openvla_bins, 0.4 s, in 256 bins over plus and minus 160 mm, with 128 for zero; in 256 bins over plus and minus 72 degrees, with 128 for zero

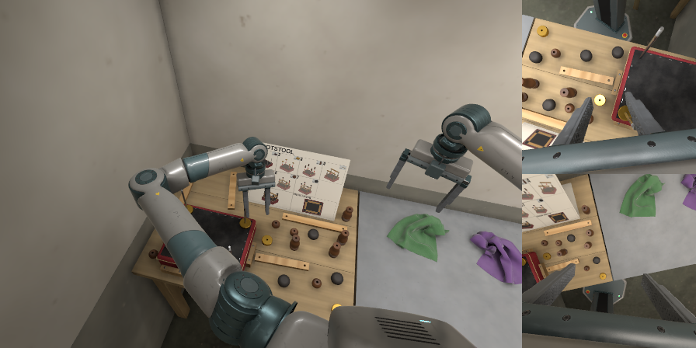R 433 59 828, -3 65 76, 82 45 -36, 128. L -14 141 1092, 3 85 52, -98 12 -14, 63. Base. Camera 1176, 3 -64 -76

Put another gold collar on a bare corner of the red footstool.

128 128 128 128 128 128 255 178 185 127 127 137 138 125 128 128 128
